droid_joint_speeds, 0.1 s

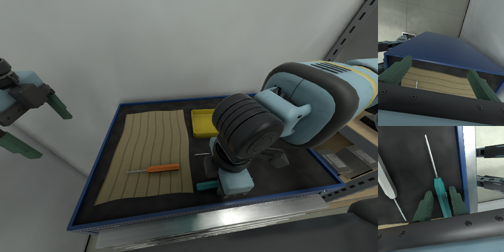R joints 131 33 -93 137 102 -84 13, 306 -104 18, -1 0 -100, -100 -1 1, 33. L joints 140 59 -90 113 109 -103 -35, 433 288 131, 1 0 -100, 100 -2 1, 110. Torso joints 407. Base. Camera 193 -11 354, 69 -9 -72, -13 -99 0

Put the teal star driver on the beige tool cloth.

[0.00, 0.00, 0.00, 0.00, 0.00, 0.00, -0.01, 0.70, 0.00, -0.01, 0.00, -0.01, 0.00, 0.00, 0.00, 0.00, 0.000, 0.000, 0.000, 0.00]
